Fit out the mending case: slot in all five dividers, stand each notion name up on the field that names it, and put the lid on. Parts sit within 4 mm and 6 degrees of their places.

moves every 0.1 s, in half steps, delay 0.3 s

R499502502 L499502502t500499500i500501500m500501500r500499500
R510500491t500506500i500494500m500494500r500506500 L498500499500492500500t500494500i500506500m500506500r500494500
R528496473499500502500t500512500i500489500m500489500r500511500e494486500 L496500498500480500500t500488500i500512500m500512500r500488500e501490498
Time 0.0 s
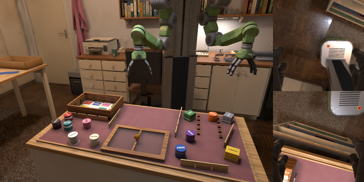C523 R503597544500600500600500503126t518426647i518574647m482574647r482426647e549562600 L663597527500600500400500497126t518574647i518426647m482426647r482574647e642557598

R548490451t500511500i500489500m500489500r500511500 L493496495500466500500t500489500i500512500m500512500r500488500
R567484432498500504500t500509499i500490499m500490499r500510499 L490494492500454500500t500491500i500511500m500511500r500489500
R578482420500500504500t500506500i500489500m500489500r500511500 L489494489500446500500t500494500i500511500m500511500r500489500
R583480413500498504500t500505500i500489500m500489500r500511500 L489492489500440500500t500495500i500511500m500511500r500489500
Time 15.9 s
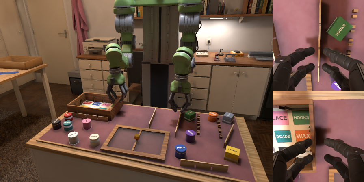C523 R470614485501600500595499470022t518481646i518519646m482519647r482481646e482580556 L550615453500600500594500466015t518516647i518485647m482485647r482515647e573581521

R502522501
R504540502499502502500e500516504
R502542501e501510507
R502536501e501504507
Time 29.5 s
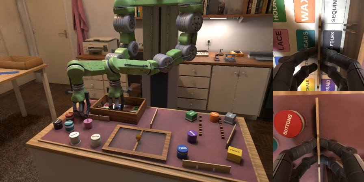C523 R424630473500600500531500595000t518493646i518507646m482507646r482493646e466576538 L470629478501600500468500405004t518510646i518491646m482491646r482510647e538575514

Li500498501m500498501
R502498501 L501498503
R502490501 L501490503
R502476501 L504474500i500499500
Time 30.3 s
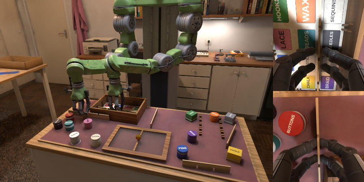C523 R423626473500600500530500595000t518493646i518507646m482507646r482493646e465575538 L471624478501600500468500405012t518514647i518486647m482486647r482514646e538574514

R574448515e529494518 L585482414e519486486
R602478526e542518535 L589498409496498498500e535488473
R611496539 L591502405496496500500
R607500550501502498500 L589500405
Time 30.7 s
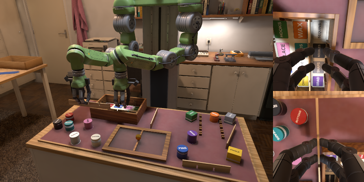C523 R428610474499600499531501595000t518493646i518507646m482507646r482493646e466567538 L482614466500600499469499405015t518516647i518485647m482485647r482515646e542569512

R603504560 L590502407496498500500
R595504563503502499500 L590502407496498500500
R586506559 L588502406496498500500
R567514547 L586502406496498500500
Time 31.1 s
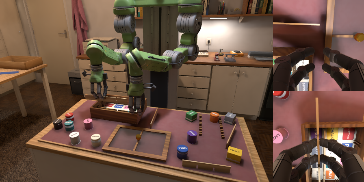C523 R451608482499600499531501595000t518493646i518507646m482507646r482493646e477571549 L500614446500600497470497405016t518516647i518485647m482485647r482515646e550568506

R542526530 L588502406496496500500
R522528515 L588502406493496501500
L588502406
R503506503 L588500406496498500500
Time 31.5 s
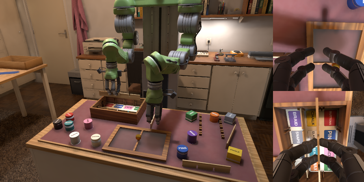C523 R466609493499600499532501595000t518493646i518507646m482507646r482493646e483574563 L519614426499600495472495404016t518516647i518485647m482485647r482515646e555567497

L588500406496498500500
L588500406493498501500
L588500406493498501500
L584500411
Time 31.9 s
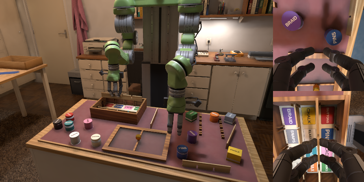C523 R468612494499600500532500595000t518493646i518507646m482507646r482493646e483576565 L538614405498600493474493404016t518516647i518485647m482485647r482515646e561564485

L578502415496498500500e531446430
L564508429496496500500
L545514449496498500500
L525514471
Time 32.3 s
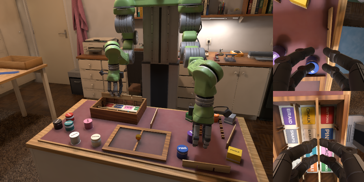C523 R468612494499600500532500595000t518493646i518507646m482507646r482493646e483576565 L557614386497600491475490404016t518516647i518485647m482485647r482515646e568558470

R498502504 L509508489
hold
hold
hold
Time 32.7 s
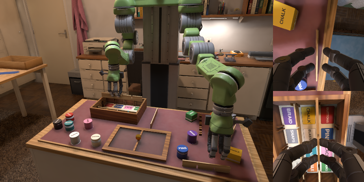C523 R468612494499600500532500595000t518493646i518507646m482507646r482493646e483576566 L565617376497599490476489404016t518516647i518485647m482485647r482515646e572550460

hold
hold
R499504502 L496500505
hold
hold
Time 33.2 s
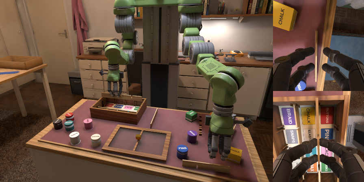C523 R468612494499600500532500595000t518493646i518507646m482507646r482493646e483576566 L565617376497599489476488404016t518516647i518485647m482485647r482515646e572550460

hold
R499506502499500497500 L501518503
R499508502 L502538501
R497512503498500495500 L502546501
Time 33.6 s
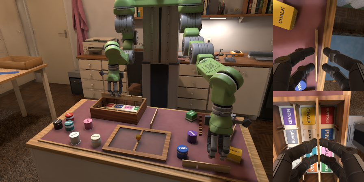C523 R468612494499600500532500595000t518493646i518507646m482507646r482493646e483576565 L565617376497599489476488404016t518516647i518485647m482485647r482515646e572551460

R495514502497500492500 L500544500
R491514505 L499540502498500499500
R491516507 L499532502t500497500i500503500m500504500r500498500
R496520505 L499520502t500495500i500505500m500506500r500495500
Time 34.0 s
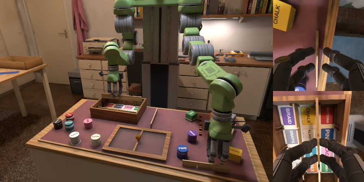C523 R468613494502600500532500595000t518493646i518507646m482507646r482493646e483578566 L565623376497599489476489404016t518516647i518485647m482485647r482515646e572552460

R497526503501502503500 L499510502t500495500i500505500m500506499
R499534502502500505500 Lt500495500i500505500m500506499r500495500
R502540501503500508500 Lt500495500i500505500m500506500r500495500
R502544501501500507500 Lt500495500i500505500m500505500r500495500
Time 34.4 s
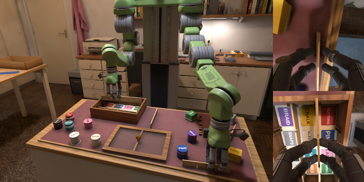C523 R467616495504600499532500595000t518493646i518507646m482507646r482493646e483580566 L565630376497599488476488404011t518513647i518487647m482488647r482514647e572554459

R501542503 Lt500499499i500502499m500502499r500498499
R501532503 L501500503t500494497i500510495m500510495r500490495
R499524502 Lt500488494i500518491m500517491r500483491
Lt500485493i500521489m500521488r500479489
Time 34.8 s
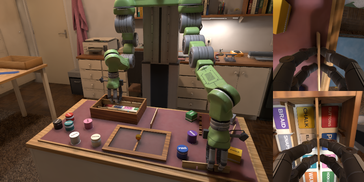C523 R467624494499600501532500595000t518493646i518507646m482507646r482493646e483584566 L565630376498599488476488404002t518508647i518491647m482492648r482510647e572554459

hold
hold
Lt500487493
hold
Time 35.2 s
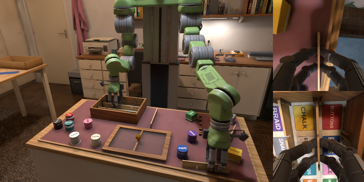C523 R467628494499600500532500595000t518493646i518507646m482507646r482493646e484587567 L565630376497599488476488404000t518507646i518493646m482494646r482508646e572554459

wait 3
Rt500507497i500489495m500489495r500510495 L501492503
Rt500501500i500499500m500499500r500501500 L501482503
Rt500499500i500501500m500501500r500499500 L498462506500498500500
Rt500498500i500501500m500501500r500499500 L493442512500496500500
Rt500498499i500502499m500502499r500498499 L477428534502488501500
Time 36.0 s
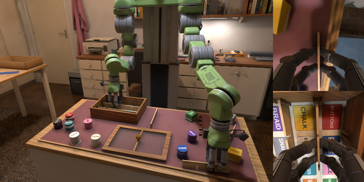C523 R467628494499600500532500595000t518493646i518507646m482508646r482493646e484587567 L565630376498599488476488404000t518507646i518492646m482494646r482508646e572554459

Rt500498499i500502499m500502499r500498499 L461426559503478503500
R501496503t500496500i500505500m500505500r500495500 L444450585503468503500
R499486502m500504501 L432478602506462502500
R497470501t500497501 L427496609507460503500
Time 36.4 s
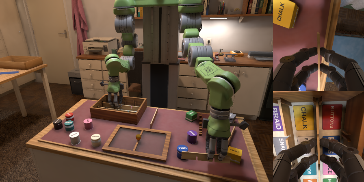C523 R467628494499600500532500595003t518490646i518510646m482510646r482491646e484587567 L563618378498599488480488403000t518507646i518492646m482494646r482508646e571555463

R492454494t500497500i500502500m500502500r500497500 L426502608507460503500
R476444479t500498500 L426504608507458503500
R457446463i500501500m500501500 L427504609506458502500
R438464446 L428504607506460502500
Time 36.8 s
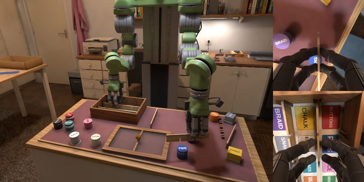C523 R467625494499600500532500595012t518487646i518514646m482514646r482486646e484585567 L550611398498599489506489401000t518507646i518492646m482494646r482508646e566563479

R426484437 L426506608507460503500
R426498437500500500500 L426504608507458503500
R435502443498500499500 L427504609506458500500
R452502459 L427504609506458500500
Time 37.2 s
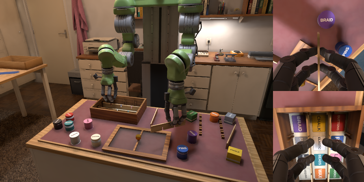C523 R458614487499600501532500595015t518485646i518515646m482515646r482484646e480578556 L535611420499600491535492407000t518507646i518492646m482494646r482508646e562570495

R468502474 L429504609506458500500
R484502487 L430504607506458502500e489494543
L430504607506460502500e489490539
L429504609506460500500
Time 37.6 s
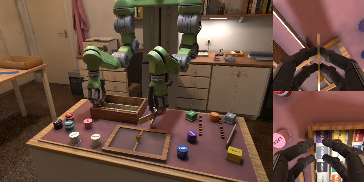C523 R445614475501600501532499595015t518485646i518515646m482515646r482484646e473575542 L520611442500600494561495421000t518507646i518492646m482494646r482508646e560574508

L430506607504460500500
L432504602504460500500
L439504592504464502500
L453506572504474502500
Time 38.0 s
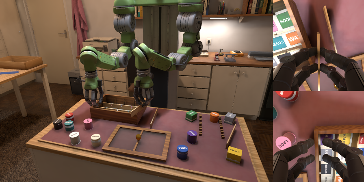C523 R443614473500600500532500595015t518485646i518515646m482515646r482484646e472575541 L505611465501600497582498443000t518507646i518492646m482494646r482508646e558575517

R502500501 L469508550502484501500
L485506526502492501500
L496504509
hold
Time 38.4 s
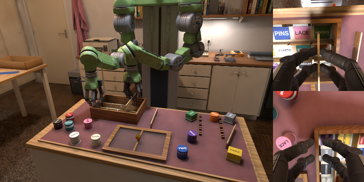C523 R442614473500600500532500595015t518485646i518515646m482515646r482484646e472575541 L492611483501600499594498465000t518507646i518492646m482494646r482508646e554577521

hold
hold
hold
R504500502 L502504501
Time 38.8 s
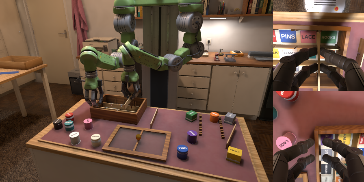C523 R442614473500600500532500595015t518485646i518515646m482515646r482484646e472575540 L490612487501600500595499468000t518507646i518492646m482494646r482508646e553577522

hold
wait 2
L502504501500502500500
L502506501497504501500
L503508499496504500500
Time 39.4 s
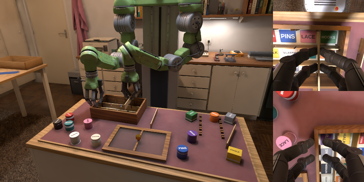C523 R443614473500600500532500595015t518485646i518515646m482515646r482484646e472575541 L490612487501600500595499468000t518507646i518492646m482494646r482508646e553577522

L502508501496504500500e503496503
L501510503492502503500e510498508
L504514506490502504500
L506516511492500503500
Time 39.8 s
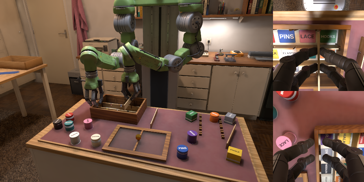C523 R443614473500600500532500595015t518485646i518515646m482515646r482484646e472575541 L490613486501600498594498466000t518507646i518492646m482494646r482508646e553578522

L504514510
L503520508503500499500
L501524503505500498500
L501534498510500497500
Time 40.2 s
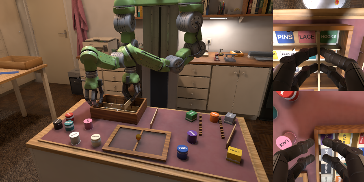C523 R443614473500600500532500595015t518485646i518515646m482515646r482484646e472575541 L490615487499600492594498465000t518507646i518492646m482494646r482508646e556580524

L500538496512500496500
L502542496
L501540498503500499500e499510497
L502534501e502506501
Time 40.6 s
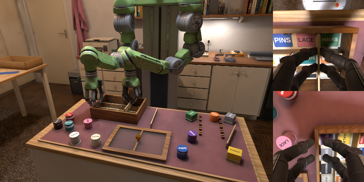C523 R443614473500600500532500595015t518485646i518515646m482515646r482484646e472575540 L490621487501600498594498465000t518507646i518493646m482494646r482508646e555582524

L504526502
R502502501 L502512501
hold
hold
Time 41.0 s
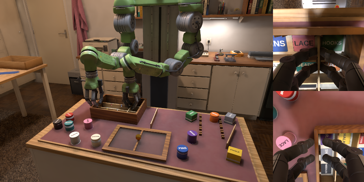C523 R443614473500600500532500595015t518485646i518515646m482515646r482484646e472575541 L490628487502600500594498465000t518507646i518493646m482494646r482508646e555585523

Lt500493497i500511495m500511495r500490496
Lt500501500i500501500m500501500r500499500
L502502501i500499500m500499500r500501500
Lt500501500i500499500m500499500r500501500
Lt500502500i500498500m500498500r500502500
Lt500503500i500498500m500498500r500502500
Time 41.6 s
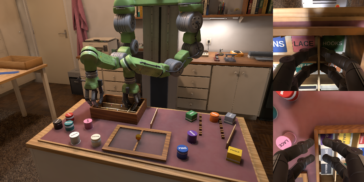C523 R443614473500600500532500595015t518485646i518515646m482515646r482484646e472575541 L490629487502600500594498465001t518508646i518492647m482493646r482509646e555585523

Lt500504499i500496499m500496499r500504499
Lt500503500m500496500r500502500
Li500497500m500496500r500502500
hold
L502498501t500501500
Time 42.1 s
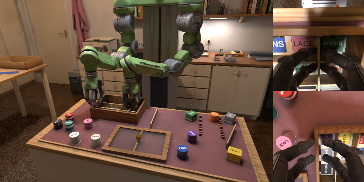C523 R443614473500600500532500595015t518485646i518515646m482515646r482484646e472575541 L490629487502600500594498465007t518512646i518489646m482490646r482512646e555585523

L502492501
R514502502500508500500 L503476499
R535502499500520500500 L507456499
R561502499500536500500 L525442486500502500500t500501500i500498500m500498500r500502500
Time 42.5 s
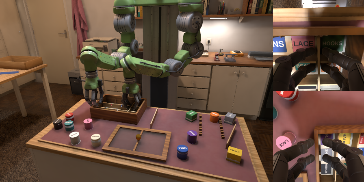C523 R443614473500600500532500595015t518485646i518515646m482515646r482484646e472575541 L490628487502600500594498465012t518514646i518486646m482486646r482514646e555585523

R588500497500550500500 L552442467500504500500
R605500498500558500500 L578458448500506500500
R612502496500562500500 L595480437500508500500
R612504496501564498500 L603498432500508500500
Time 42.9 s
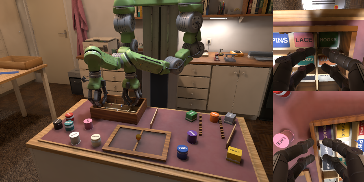C523 R449614473500600500545500589015t518485646i518515646m482515646r482484646e475576542 L492620486502600500593498464013t518514646i518486646m482486646r482514646e555581523

R611502493501566498500 L602504430500508500500
R610502495501566498500 L602504430501508498500
R610502495501566498500 L602504431499508497500
R612502496501566498500 L603504432498508499500
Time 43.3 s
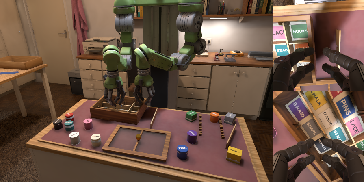C523 R472614472500600500579500561015t518485646i518515646m482515646r482484646e481580543 L511614473501600500592500460015t518515646i518484646m482484646r482516646e564576523

R612502496498566499500 L603502432498508499500
R609504497498564499500 L606502436498508499500
R605504498499560497500 L609502441498508499500e514496476
R590510498501546498500 L613504447499508497500
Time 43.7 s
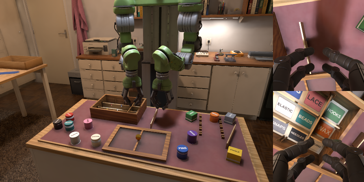C523 R495614471500600501599500517015t518485646i518515646m482515646r482484646e486580542 L532614458500600501589500454015t518515646i518484646m482484646r482516646e569575521

R566516497501526498500 L613504451499508497500
R541516500499512497500 L614500454498508499500
R517510501 L613502456498510499500
L615502456499510497500
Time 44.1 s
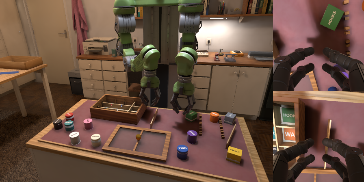C523 R517614470499600500597501475015t518485646i518515646m482515646r482484646e493581538 L555614445500600501586501449015t518515646i518484646m482484646r482516646e573574517

L613502456499508497500
L611502457498508499500
L603506460498508499500e534476453
L585510468
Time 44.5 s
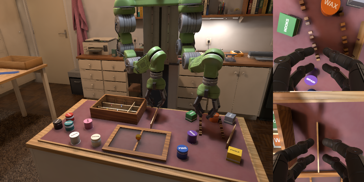C523 R523616469500600500595500470015t518485646i518515646m482515646r482484646e496583536 L579614435499600501583501444015t518515646i518484646m482484646r482516646e578572510

L559516477499502497500
L535516488
hold
L502502501498500499500
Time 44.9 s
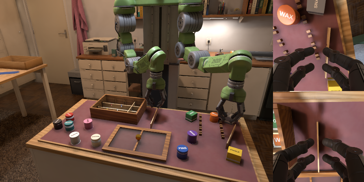C523 R523616469500600500595500470015t518485646i518515646m482515646r482484646e495583536 L601615427499600501580501440015t518515646i518484646m482484646r482516646e585568501

L497500501
hold
hold
hold
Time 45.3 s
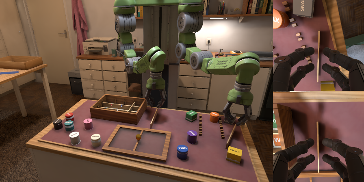C523 R523616469500600500595500470015t518485646i518515646m482515646r482484646e495583536 L606617425500600501580501439015t518515646i518484646m482484646r482516646e587569499

R497504501 L497500503
hold
L497500503
hold
hold
